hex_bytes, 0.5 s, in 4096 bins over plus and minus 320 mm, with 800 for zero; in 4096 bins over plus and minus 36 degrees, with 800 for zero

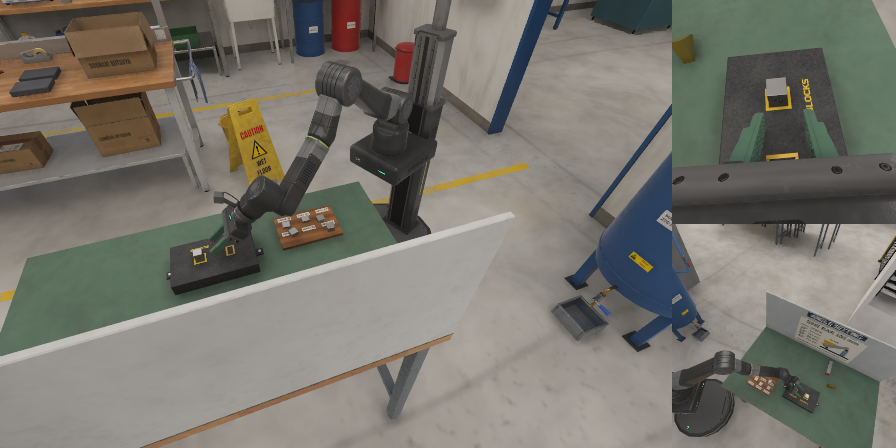R -354 737 631, -72 66 -23, -31 -1 95, 39. Base. Camera 816, -1 72 69, 100 1 0

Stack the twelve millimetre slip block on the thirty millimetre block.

62F88A5AE7887BC7FEA49800800800
